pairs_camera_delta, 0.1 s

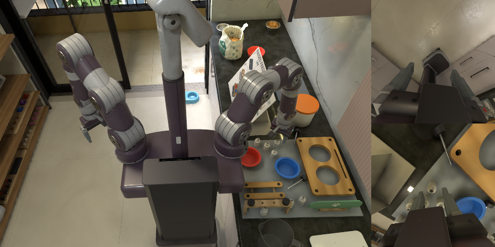R 463 70 1445, 12 56 82, 79 45 -42, 46. L -387 42 1311, 3 64 77, 75 -53 41, 94. Base. Camera 1260, -4 -64 -77

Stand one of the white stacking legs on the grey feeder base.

R: position x=-2 y=+14 z=+21 | L: position x=+0 y=+0 z=+0 | base forward=+0 left=+0 turn_left=+0.0
